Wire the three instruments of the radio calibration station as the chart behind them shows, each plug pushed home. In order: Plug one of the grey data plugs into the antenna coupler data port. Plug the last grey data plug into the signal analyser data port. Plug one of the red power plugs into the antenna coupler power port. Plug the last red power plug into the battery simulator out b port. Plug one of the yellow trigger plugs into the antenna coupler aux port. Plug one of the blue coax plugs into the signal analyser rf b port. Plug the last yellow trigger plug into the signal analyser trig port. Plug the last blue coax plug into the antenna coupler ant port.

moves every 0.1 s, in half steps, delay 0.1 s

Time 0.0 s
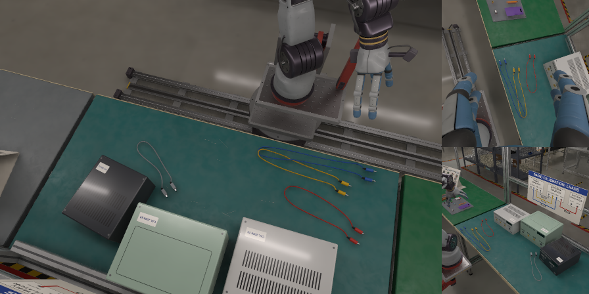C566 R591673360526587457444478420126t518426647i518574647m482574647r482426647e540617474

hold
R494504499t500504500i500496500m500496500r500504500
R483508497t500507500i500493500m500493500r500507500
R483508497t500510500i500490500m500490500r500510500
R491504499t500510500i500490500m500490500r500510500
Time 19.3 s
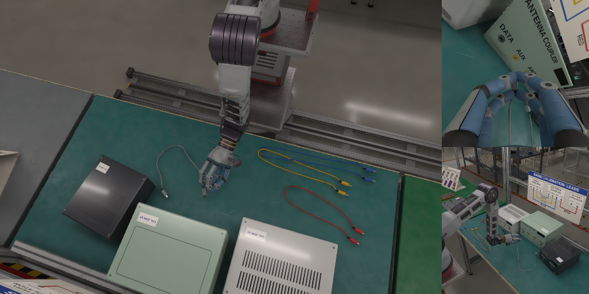C566 R474751323458542420439421491000t518497645i518506647m482507645r482491646e503631372

R558512483500514539500
R558514483498514538500
R557516478499514537500
R554518471501514538500
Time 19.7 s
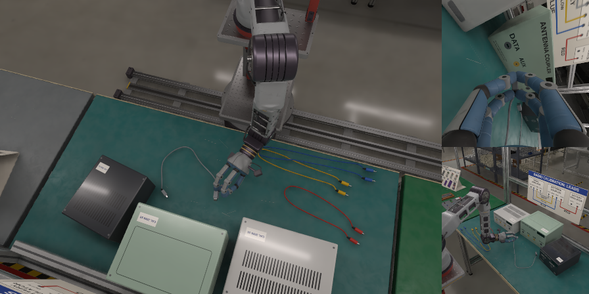C566 R485752320441528424462408495000t518497645i518506647m482507645r482491646e525642368

R541524461500514535500
R522528455500512532500
R501526450499510525500
R491520451501506519500
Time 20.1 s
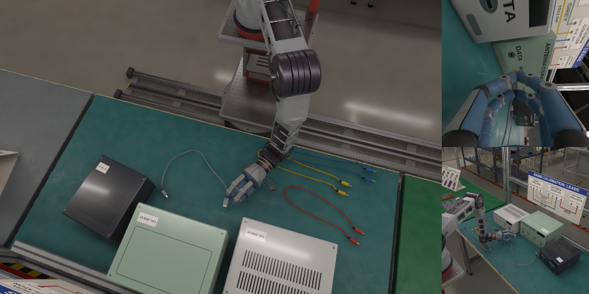C566 R494757312428510431489401497000t518497645i518506647m482507645r482491646e538657367

R487512458501502510500
R490506466500500504500
R493500480
hold
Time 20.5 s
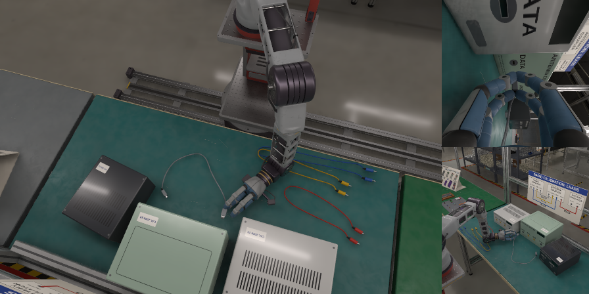C566 R492760304425503433498400497000t518497645i518506647m482507645r482491646e536666367

hold
hold
hold
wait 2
R496502491
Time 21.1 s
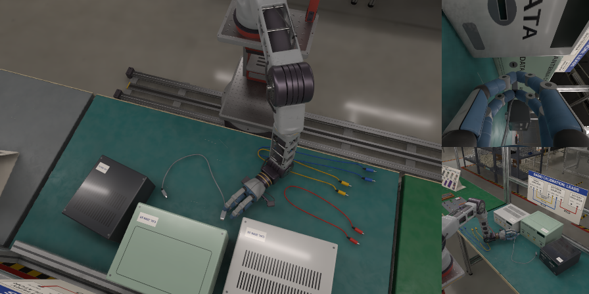C566 R492760303426503433498400498000t518497645i518506647m482507645r482491646e536666367

R494504483
R491504479501500498500
R493504480
R493502480
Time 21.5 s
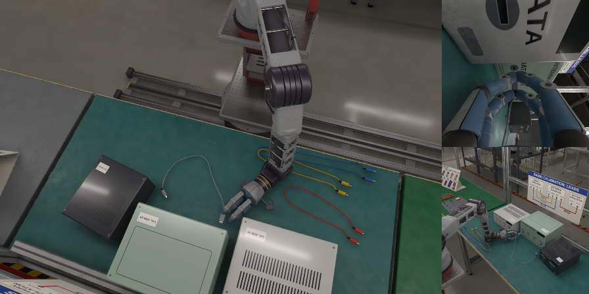C566 R491760300426503433498400498000t518497645i518506647m482507645r482491646e535667367

R493504480
R494502478
R493502480
R496498486
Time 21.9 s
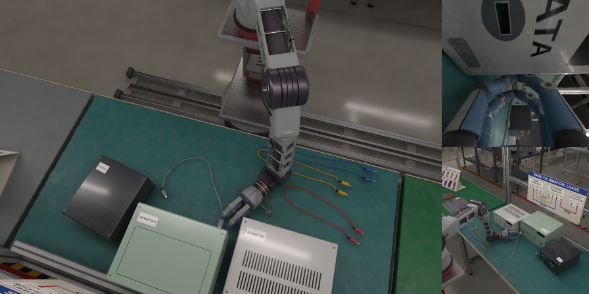C566 R489761295426504433497400497000t518497645i518506647m482507645r482491646e533669367

hold
R499498495
R497500494
R497500494
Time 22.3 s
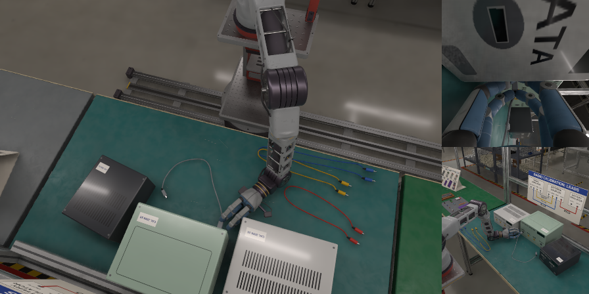C566 R489761294426504433497400497000t518497645i518506647m482507645r482491646e533669367

R499502495
R499502495
Rr500545463
hold
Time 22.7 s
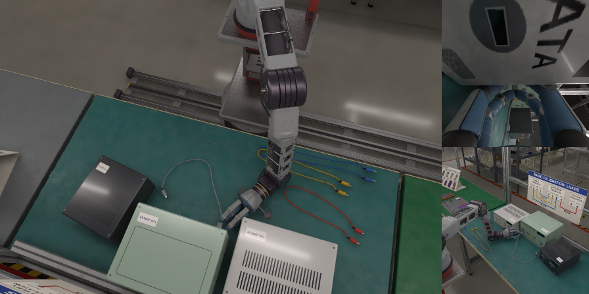C566 R489761293426504433498400497000t518497645i518506647m482507645r482491646e532670367

R499500497
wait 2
R500500500
R499500497
R498502492
R497502489
R496500486
R497500485
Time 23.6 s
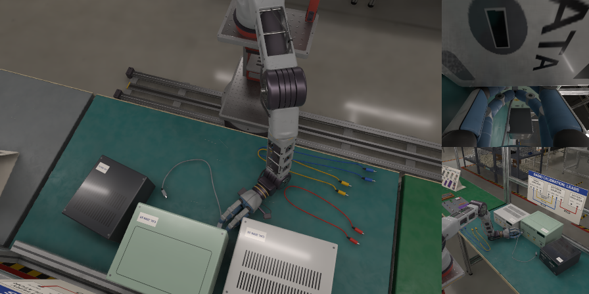C566 R488761293425504434498400497000t518497645i518506647m482507645r482491646e532670367

R497500482
R495500481
R496500484
R496500479
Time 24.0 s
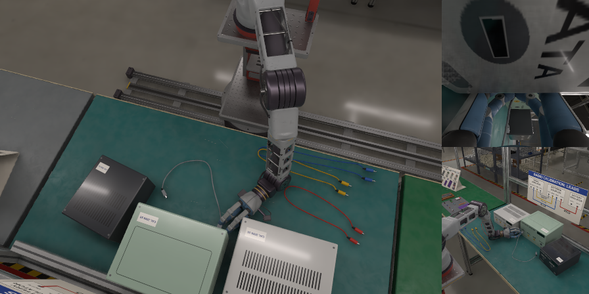C566 R488761291425504434498400497000t518497645i518506647m482507645r482491646e532671367

R500502500500500500500
R501500498500498500500
hold
hold
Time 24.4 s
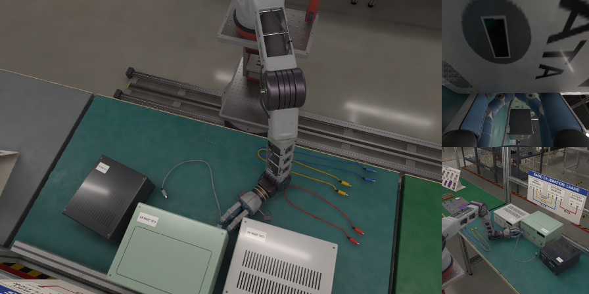C566 R488761291425503434498400497000t518497645i518506647m482507645r482491646e532671367

hold
hold
R503500499501498498500
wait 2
R502500501
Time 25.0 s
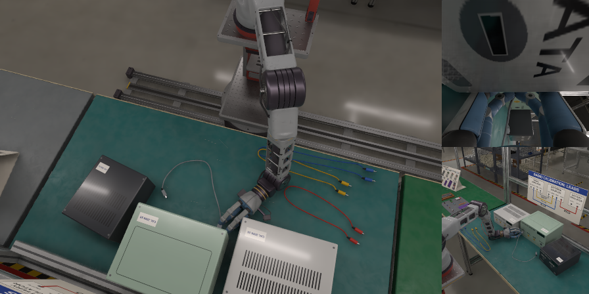C566 R488761291426504433497400497000t518497645i518506647m482507645r482491646e532670367

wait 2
R503502499t500532476i500453459r500545464
R502502497t500524484i500463472m500465475r500536475
Rt500505496i500486491m500487493r500514493
Rt500490500i500506499m500505500r500497500
Rt500489501i500509500m500508501r500494501
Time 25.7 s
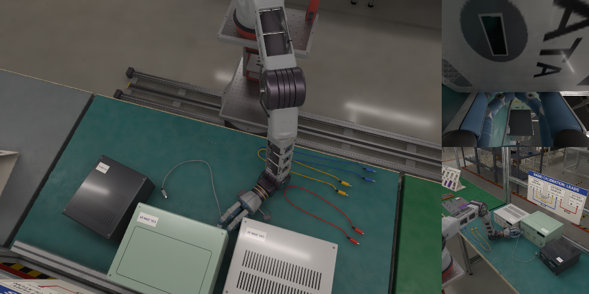C566 R488761291426504433497400497000t518496646i518506647m482507645r482491646e532670367

Rt500489501i500510501m500508501r500494501
Rt500492501i500508501r500495501
R503502502t500494502i500506501m500501501r500498501
R517502519t500495501r500501500
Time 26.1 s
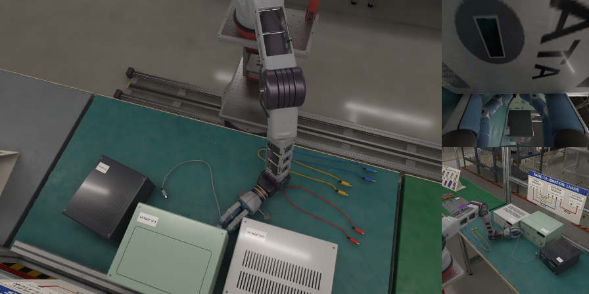C566 R488760291426504433497400497013t518486646i518515646m482515646r482485647e531670367

R533500538t500501500i500496499m500496499r500505499
R549488559t500507497i500488496m500490496r500511496
R552476570500500500500t500501500i500498500m500500499r500499500
R534458573496500491500m500503501r500496501
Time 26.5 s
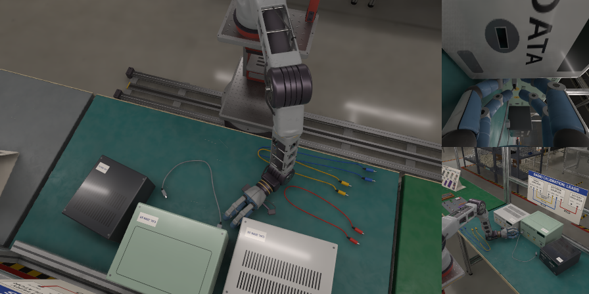C566 R494760297426504433497400497011t518486646i518513646m482512645r482489646e536667367

R507450567491502479500
R483456564489502468500
R473474563488502465500
R465486560486502464500
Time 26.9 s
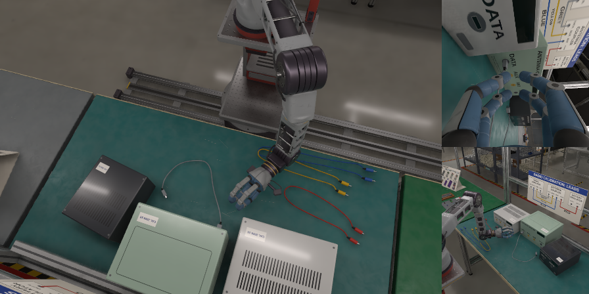C566 R497751311427511432484401501013t518485647i518514647m482514646r482486647e540651368

R464490553486500464500
R465492549486500464500
R465494549486500464500
R467494548486500464500
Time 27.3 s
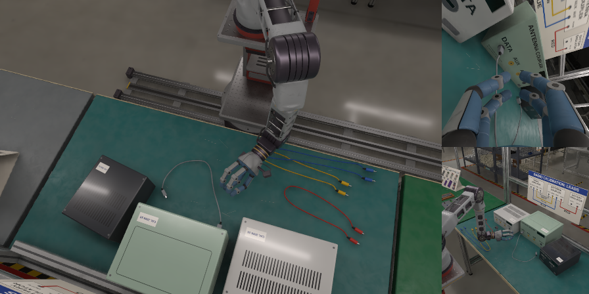C566 R491749322431521431463408509013t518485647i518515647m482514646r482485647e533641369

R467494548488500465500
R468496546488500465500
R467496545489500463500
R466496547487500462500
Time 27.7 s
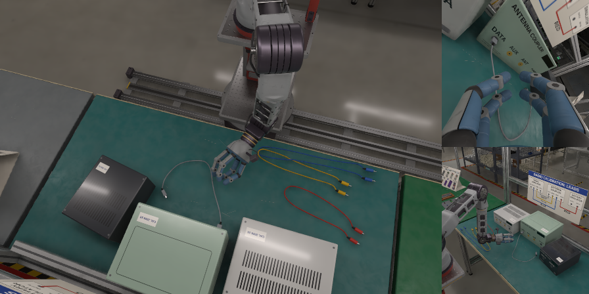C566 R484748333438532428439423518013t518485647i518515647m482514646r482485647e523634370

R466494547486500464500
R466496547488500465500
R464498546488500465500
R461500547486500464500
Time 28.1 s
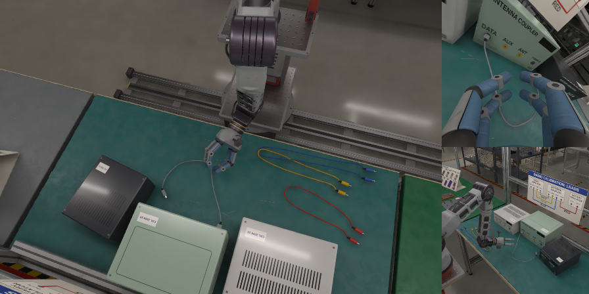C566 R478748341446539425423441524013t518485647i518515647m482514646r482485647e508629372

R458502548486500464500
R456504548486500464500
R453510542486498464500
R452524518486498464500
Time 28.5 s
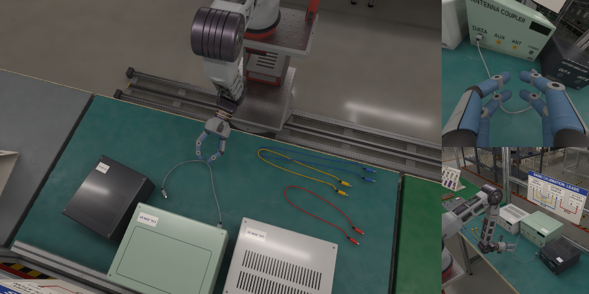C566 R470748352458545421410468530013t518485647i518515647m482514646r482485647e488629377

R454536492488498465500
R464546470490500469500
R475550464492500474500
R486554469495500485500
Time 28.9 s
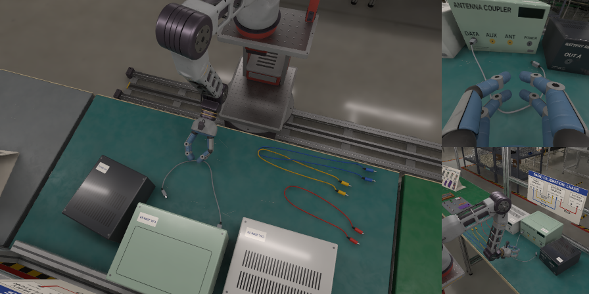C566 R461754352469547417405493531013t518485647i518515647m482514646r482485647e469634384

R492552482
R498544492
R501532498
R509518508
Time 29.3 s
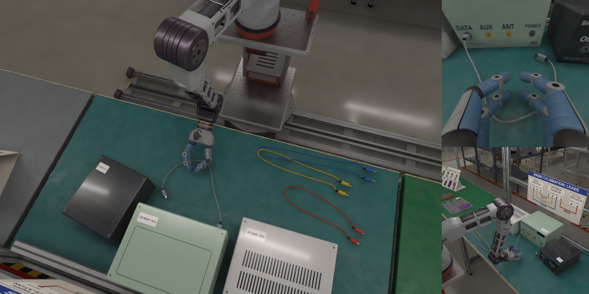C566 R459764347472546416405500531013t518485647i518515647m482514646r482485647e467643383

R519508516
R530502524
R537504531
R541504533
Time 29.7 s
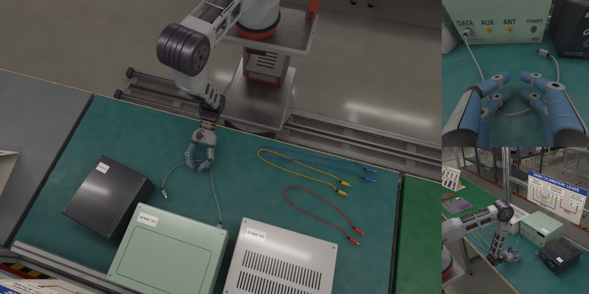C566 R462767349472546416405500531013t518485647i518515647m482516647r482486646e468646382

R540504535m500498500
R542504536m500497499
R543504537m500496499
R543504537
